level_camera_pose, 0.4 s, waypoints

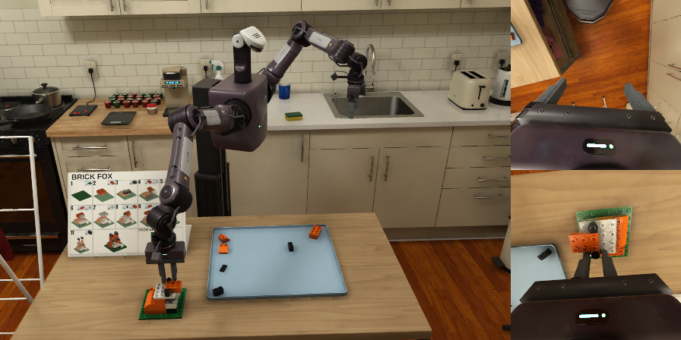R -276 903 1091, 0 100 0, -100 0 -4, 21. L 401 639 1836, 0 100 0, 30 0 95, 110. Base. Camera 993, -1 44 90, 100 2 0
R431726523500600500400500496021 L600660709500600500530500595110 B500500500

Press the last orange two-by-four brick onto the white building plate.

R431723523500600500400500496029
